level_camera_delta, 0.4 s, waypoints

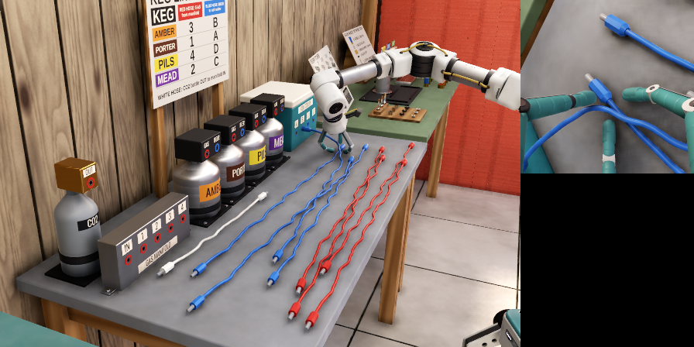R 281 623 1798, 22 74 63, -24 67 -70, 35, tips 0 -21 199, 23 13 200, -20 14 200. Base. Camera 643, 0 37 93, 100 0 0

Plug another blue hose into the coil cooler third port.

R484467471500499500499t500499501i497498500m500501501 B500500500
